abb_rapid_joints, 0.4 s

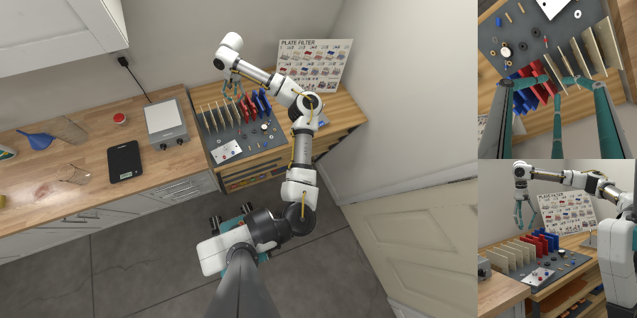R joints 104 35 -89 77 96 -100 13, 691 -240 191, -1 -1 -100, 87 49 -1, 37, tips 0 -29 200, 15 9 200, -25 15 200. Torso joints 335. Base. Camera 72 -28 974, 33 -13 -93, -36 -93 0
MoveAbsJ [103.5,35.0,-89.2,76.8,96.4,-99.5,12.9], vmax, fine, tool0;
g_MoveTo 37.3;
Set_thumb [0.0,-28.7,200.1];
Set_index [15.0,8.6,199.8];
Set_middle [-25.2,14.6,199.8];
Set_torso [335.3];
Set_base [0.0,0.0,0.0];

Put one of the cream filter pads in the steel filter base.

MoveAbsJ [100.2,35.4,-90.3,77.6,93.8,-96.2,13.3], vmax, fine, tool0;
Set_index [15.0,8.4,199.8];
Set_middle [-25.4,14.7,199.9];
Set_base [0.0,0.1,0.0];
